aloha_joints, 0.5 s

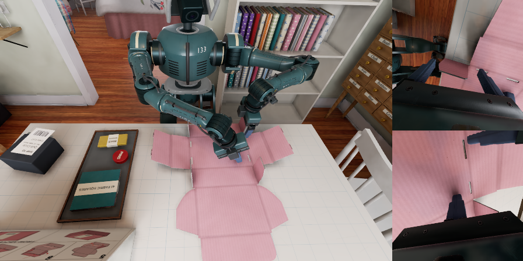R joints 89 -12 -87 43 104 -69 50, 529 192 16, -2 47 -88, -4 88 48, 0. L joints 99 57 -91 113 107 -99 -30, 374 236 45, -20 -1 -98, 98 5 -20, 100. Torso joints 265. Base. Camera 902 3 584, -67 4 -74, 3 100 3
[1.720, 0.988, -1.596, 1.969, 1.863, -1.734, -0.519, 0.91, 1.545, -0.217, -1.521, 0.757, 1.823, -1.199, 0.873, 0.00, 0.265, 0.000, 0.000, 0.000]

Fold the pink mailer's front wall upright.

[1.711, 0.956, -1.590, 1.889, 1.838, -1.735, -0.570, 0.91, 1.530, -0.231, -1.529, 0.727, 1.821, -1.201, 0.857, 0.00, 0.264, 0.000, 0.000, 0.000]
